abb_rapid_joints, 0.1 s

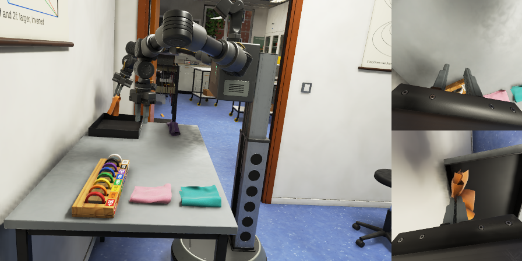R joints 102 28 -111 86 -63 -6 51, 667 -240 174, 36 2 -93, -93 -11 -36, 3. L joints 113 46 -122 119 -69 7 29, 460 328 167, 0 0 -100, -76 65 0, 33. Torso joints 798. Base. Camera 337 1621 464, -8 -97 -25, -99 6 9
T_ROB_R: MoveAbsJ [101.8,28.4,-111.1,85.8,-63.1,-5.9,51.0], vmax, fine, tool0;
T_ROB_R: g_MoveTo 2.6;
T_ROB_L: MoveAbsJ [113.4,45.8,-122.3,118.7,-69.2,7.0,29.3], vmax, fine, tool0;
T_ROB_L: g_MoveTo 33.3;
Set_torso [797.7];
Set_base [0.0,0.0,0.0];

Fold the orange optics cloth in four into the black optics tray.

T_ROB_R: MoveAbsJ [99.2,27.4,-110.7,82.6,-60.3,-9.0,52.5], vmax, fine, tool0;
T_ROB_R: g_MoveTo 0.1;
